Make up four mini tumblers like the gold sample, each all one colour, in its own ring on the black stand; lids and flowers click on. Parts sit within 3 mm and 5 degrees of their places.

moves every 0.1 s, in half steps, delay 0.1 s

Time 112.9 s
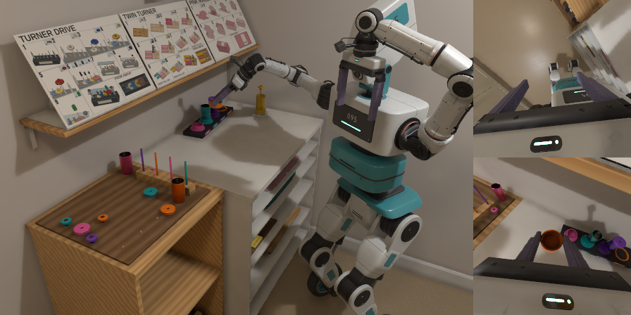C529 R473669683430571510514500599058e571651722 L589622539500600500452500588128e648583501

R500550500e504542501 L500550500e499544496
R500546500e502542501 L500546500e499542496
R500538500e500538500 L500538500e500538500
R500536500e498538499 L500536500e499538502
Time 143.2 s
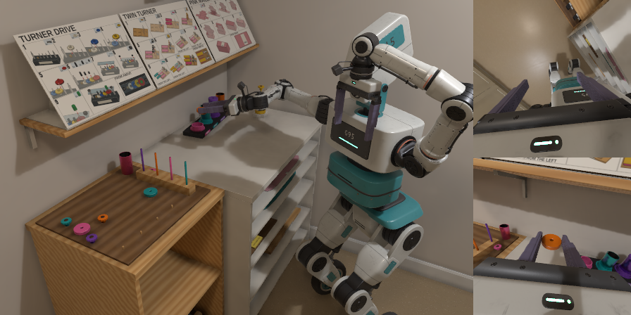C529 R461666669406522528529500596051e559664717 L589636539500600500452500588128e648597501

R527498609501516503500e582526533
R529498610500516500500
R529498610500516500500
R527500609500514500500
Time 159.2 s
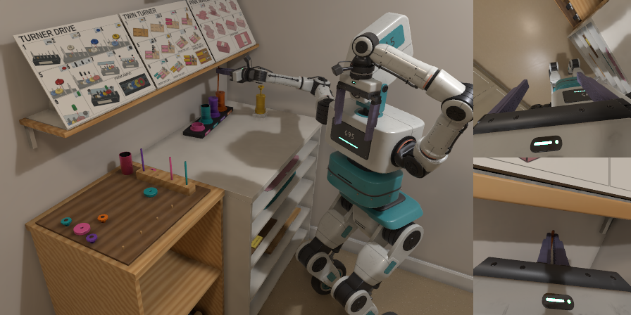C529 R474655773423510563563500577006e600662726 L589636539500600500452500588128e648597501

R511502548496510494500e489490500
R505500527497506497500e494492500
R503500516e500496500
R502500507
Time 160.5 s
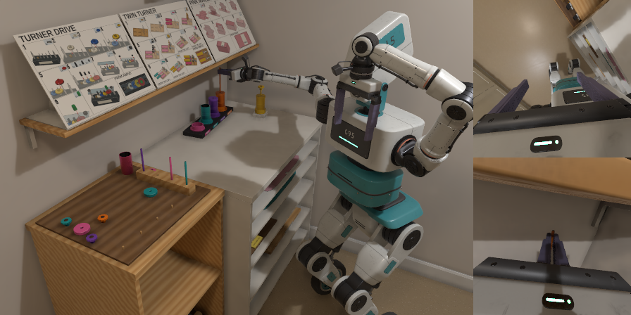C529 R474662782426513566567500574006e598662726 L589636539500600500452500588128e648597501

hold
hold
R500500500
hold
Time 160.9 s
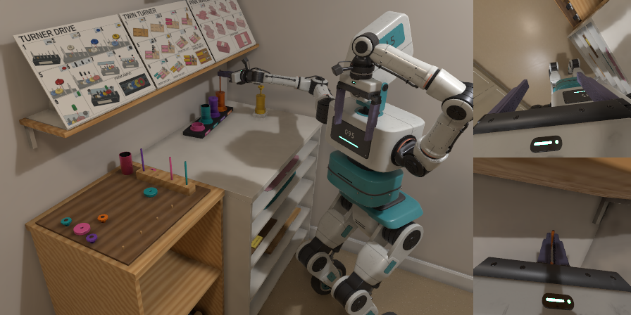C529 R474664782426514566567500574006e598663726 L589636539500600500452500588128e648597501

R500504500
R500520500
R500538500e500516500
R499554502e503524499
R499564502e501532498
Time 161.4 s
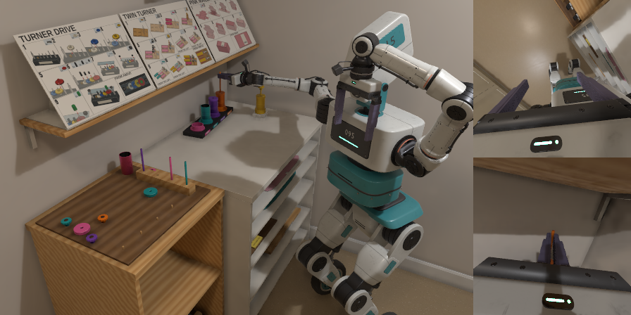C529 R474670782426514566567500574006e598666726 L589636539500600500452500588128e648597501

R500562500e501530498
R500556500e501524498
R500542500499500497500e501518498
R502524501499500497530e501512498
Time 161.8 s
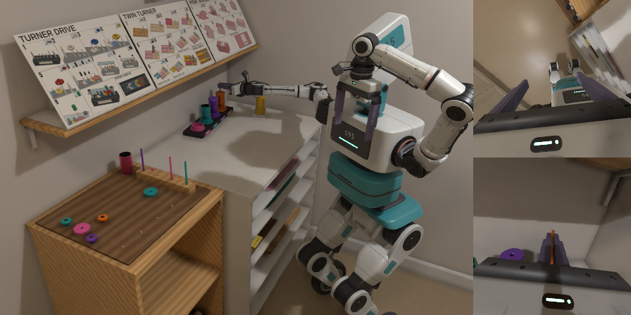C529 R474682782426513566567500574006e598672725 L589636539500600500452500588128e648597501

R502512501e498506499
R500504500500500500500e500500500
Re502494501
hold
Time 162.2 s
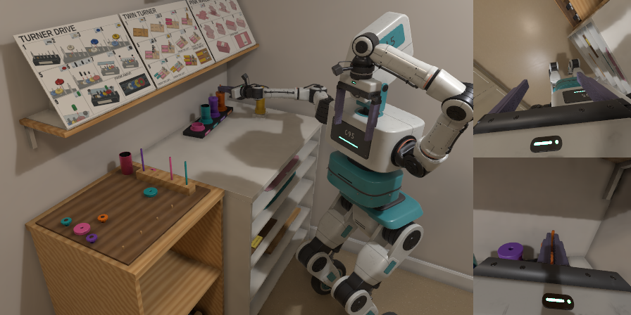C529 R474685782426514566567500574018e598672725 L589636539500600500452500588128e648597501

hold
hold
hold
R510486491
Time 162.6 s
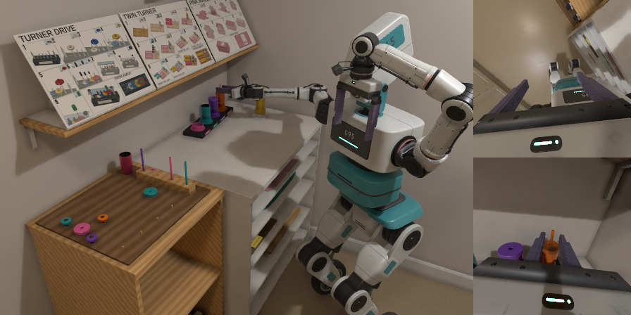C529 R474685782426514566567500574036e598672725 L589636539500600500452500588128e648597501

R519468481
R526450469
R526438456502498501500e530482498
R517430438501494503500e529482497
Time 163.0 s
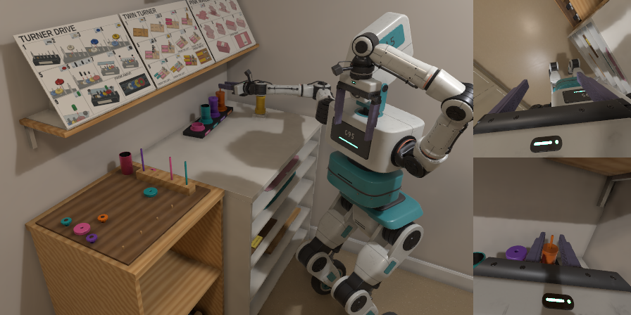C529 R479675775426514566566500575036e604668725 L589636539500600500452500588128e648597501

R505430425501492503500e520484498
R494436415503490503500
R485442410505490504500
R480448406502488505500
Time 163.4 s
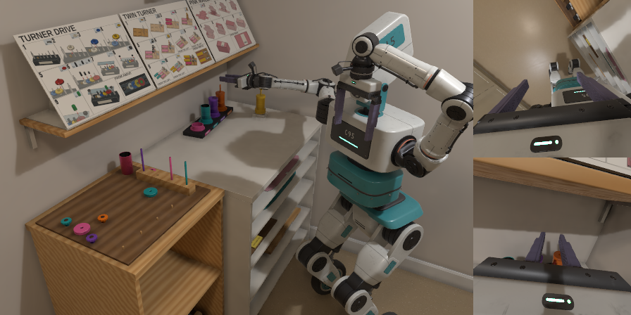C529 R479660757421511561561500579036e606664725 L589636539500600500452500588128e648597501

R475456402502486505500e480496503
R471466401503484503500e469502504
R470474398503484503500e463498504
R467484395501484503500e457498502
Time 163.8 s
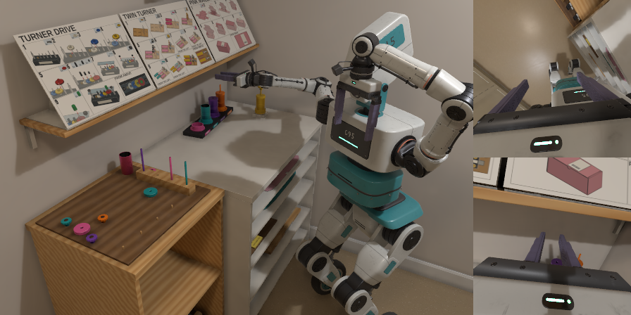C529 R473652735415507552552500586036e600664726 L589636539500600500452500588128e648597501

R464490396501484503500e451500502
R462496398501484503500e445498500
R460498397501484503500e439498498
R460498397499484502500
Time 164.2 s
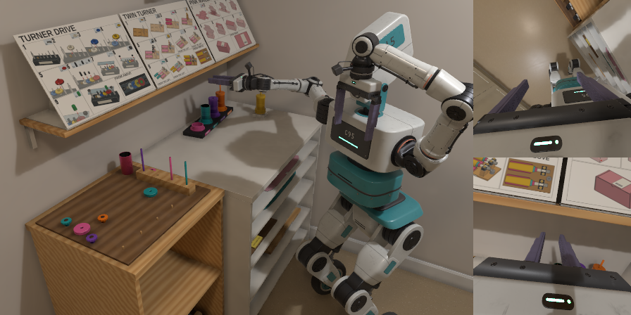C529 R465651711409505541541500591036e587663725 L589636539500600500452500588128e648597501

R457500398500484500500
R455502399500482500500
R452502401500482500500
R452506401501482498500
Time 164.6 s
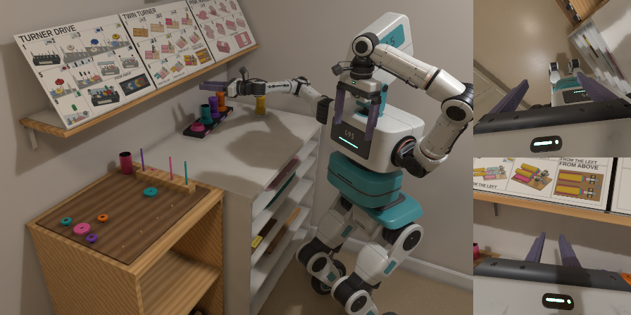C529 R455651689404505529529500596036e571662722 L589636539500600500452500588128e648597501

R452510402499482497500
R452516402498484499500
R452520402500484500500
R451526404501482498500
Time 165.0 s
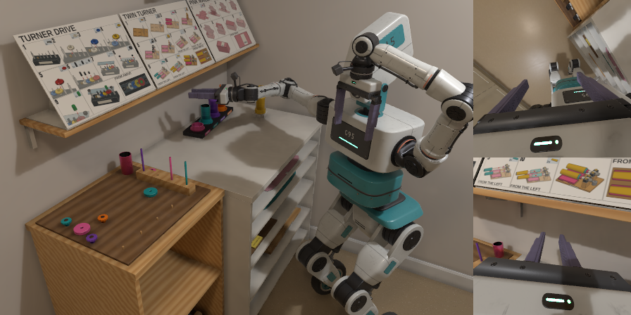C529 R445654667402507517517500599036e555662715 L589636539500600500452500588128e648597501

R450530406499482497500
R452534407499482497500
R452538407501482496500e447504458
R453540409501484498500e449502457
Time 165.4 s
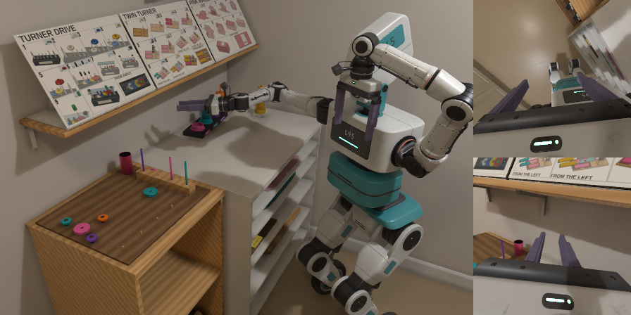C529 R434662646401509504504500600036e542664706 L589636539500600500452500588128e648597501

R455542412499484497500
R455546412501482498500
R454548414501482498500
R454548414499484496500
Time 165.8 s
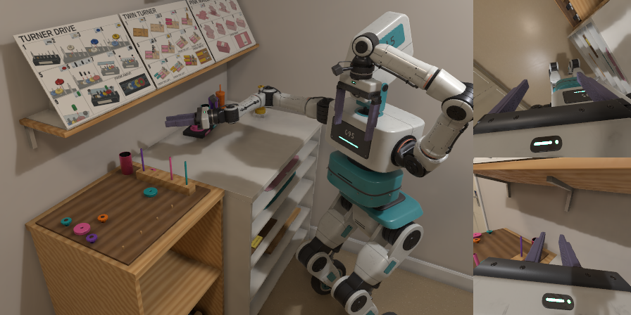C529 R425670628401511493493500600036e534665697 L589636539500600500452500588128e648597501

R456548414499484496500
R460544422501484498500
R464542432501486498500
R472530448501490498500
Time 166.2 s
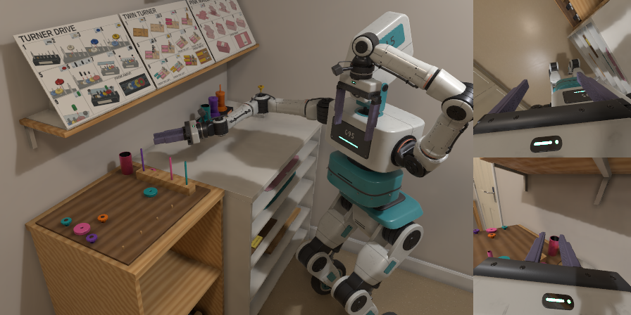C529 R414682609403513480480500598036e525670682 L589636539500600500452500588128e648597501

R481520464501492498500
R490514480
R495508490500498500500
R498502495500498500500
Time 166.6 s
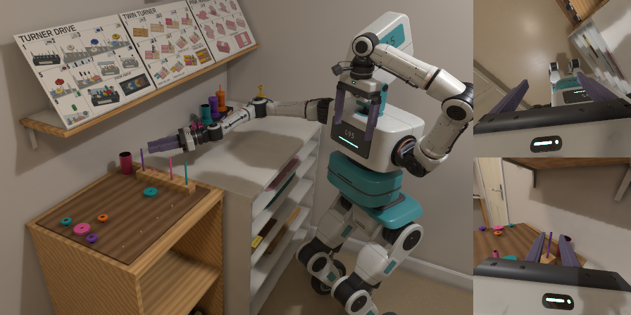C529 R411685603404514477476500597036e523672677 L589636539500600500452500588128e648597501

hold
hold
R499500502
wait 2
R488506498
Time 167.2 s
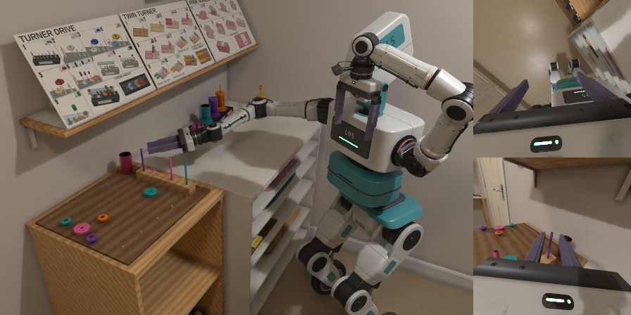C529 R411685603404514476476500597036e523672677 L589636539500600500452500588128e648597501

R477512494
R471516492
R473518493
R480516495
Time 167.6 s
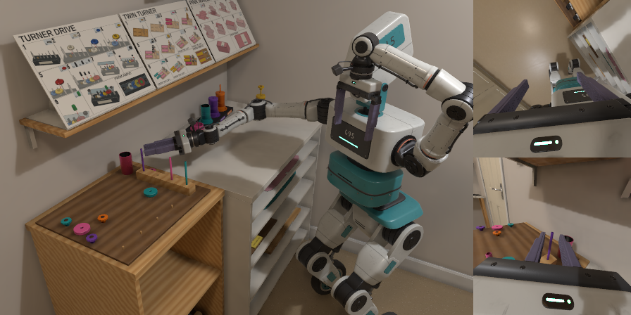C529 R406688601404514476476500597036e521673672 L589636539500600500452500588128e648597501

R488512498
R496506501
hold
R500500500
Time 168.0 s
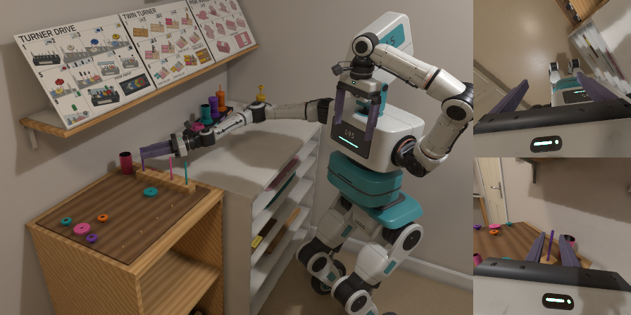C529 R404690601404514476476500597036e521674671 L589636539500600500452500588128e648597501

R500500500500500500464
hold
hold
hold
hold
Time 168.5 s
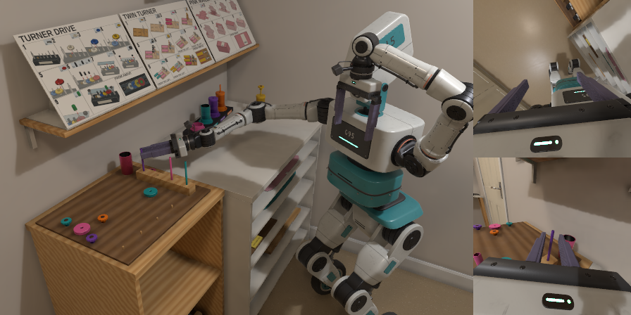C529 R404690601404514476476500597011e521674671 L589636539500600500452500588128e648597501

hold
hold
hold
R500482500
R500458500
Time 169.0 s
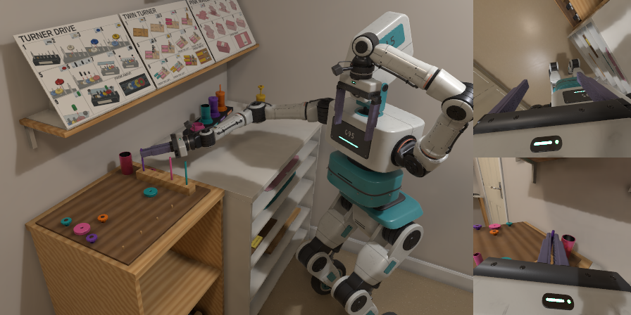C529 R404689601404514476476500597006e521673671 L589636539500600500452500588128e648597501

R500432500e495460502
R500416500
R501414504
R503418510500502500500
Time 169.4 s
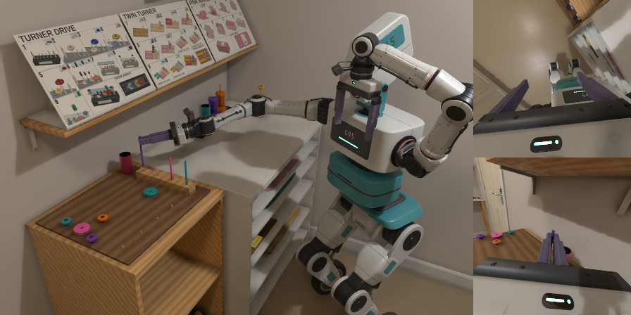C529 R404672601404514476476500597006e520665672 L589636539500600500452500588128e648597501

R513428528499504502500
R524442551499506502500
R533454575499510502500
R538466590499512502500
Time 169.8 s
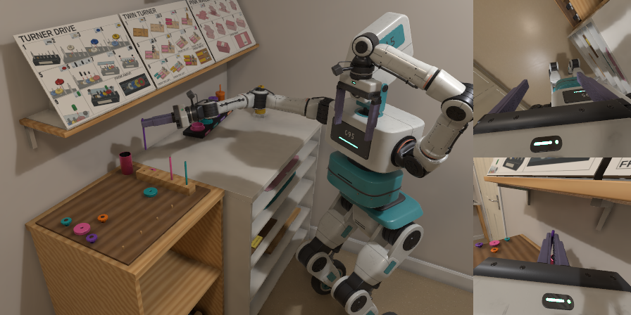C529 R409658612403513481481500598006e524660681 L589636539500600500452500588128e648597501

R542476597499514502500
R543484600499514502500
R543488600499514502500
R541490601499514502500
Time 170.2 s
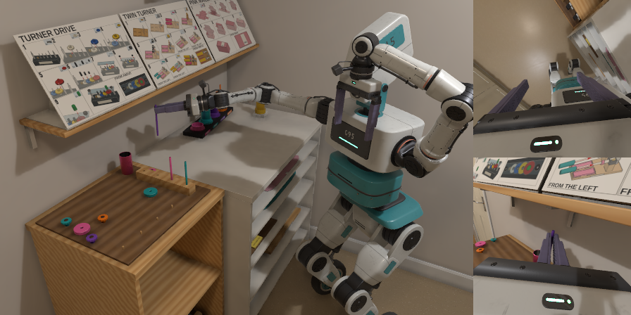C529 R419654634401511491491500600006e533660696 L589636539500600500452500588128e648597501

R541492601499514502500
R542496604499514502500
R540498603501512503500
R540498603501514503500
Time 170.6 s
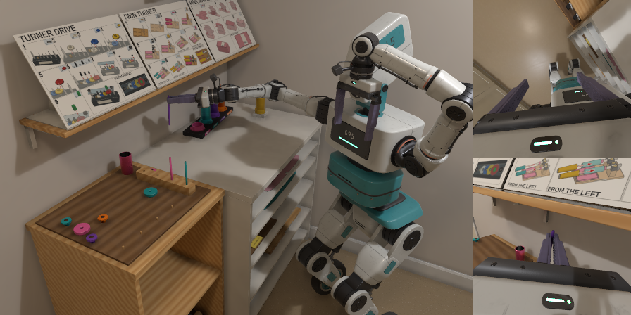C529 R428653657400510501501500600006e546662709 L589636539500600500452500588128e648597501

R540498603499514502500
R538498602499514502500
R537498604501514503500
R537498604501514503500e563512531 Le498500499
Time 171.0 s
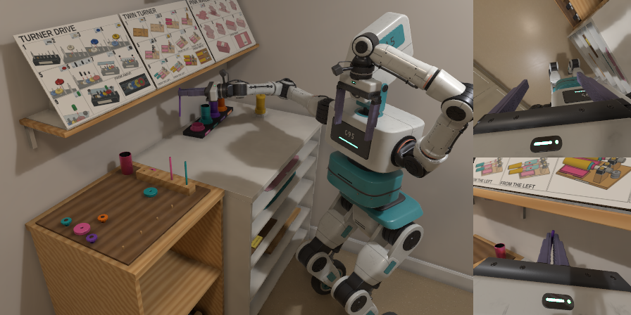C529 R436653680401508512512500599006e561663718 L589636539500600500452500588128e648597501

R540498603501516503500
R540498603499516502500
R540500603501516503500
R539498605501516503500
